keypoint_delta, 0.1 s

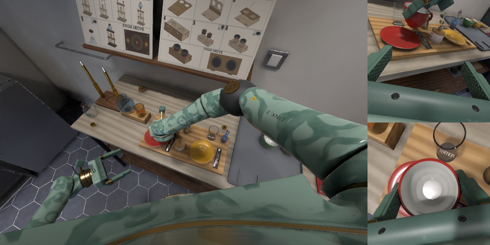R -113 615 390, -16 82 55, 96 0 28, 82. L -269 606 211, 81 19 56, 58 -12 -81, 110. Base. Camera 725, 0 82 57, 100 0 0

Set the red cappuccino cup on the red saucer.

R497500500507500501495500497 L500500500 B500500500
